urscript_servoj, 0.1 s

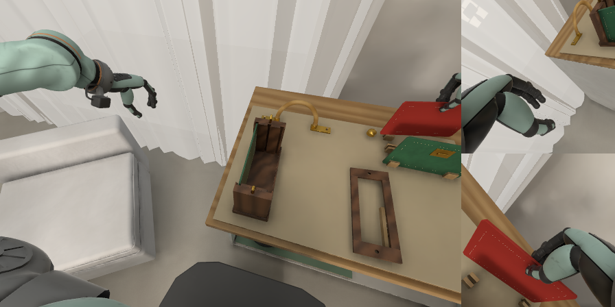R joints 73 67 -57 74 93 -66 37, 657 -354 170, 1 0 -100, 99 10 0, 1, tips 13 31 104, 18 43 105, 3 45 105. L joints 34 105 -30 123 98 -50 39, 454 353 188, 1 0 -100, -96 29 -1, 29, tips 13 -19 105, 20 -60 105, 5 -60 105. Torso joints 227. Base. Head 16 47. Camera 143 23 540, 54 19 -82, 28 -96 -4
servoj([1.2794, 1.1752, -1.0017, 1.2911, 1.6289, -1.1463, 0.6514]) # right
rq_move(253) # right
set_thumb([0.013, 0.031, 0.104]) # right
set_index([0.018, 0.043, 0.105]) # right
set_middle([0.003, 0.045, 0.105]) # right
servoj([0.5944, 1.8319, -0.5164, 2.1387, 1.7017, -0.8720, 0.6822]) # left
rq_move(165) # left
set_thumb([0.013, -0.019, 0.105]) # left
set_index([0.020, -0.060, 0.105]) # left
set_middle([0.005, -0.060, 0.105]) # left
set_torso([0.227])
set_base([0.000, 0.000, 0.0000])
set_head([0.2865, 0.8191])

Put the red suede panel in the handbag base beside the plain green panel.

servoj([1.2770, 1.2028, -0.9851, 1.4384, 1.6783, -1.1782, 0.6231]) # right
rq_move(255) # right
set_thumb([0.013, 0.037, 0.103]) # right
set_index([0.017, 0.039, 0.104]) # right
set_middle([0.004, 0.044, 0.104]) # right
rq_move(166) # left
set_index([0.020, -0.059, 0.106]) # left
set_base([0.000, 0.000, -0.0001])
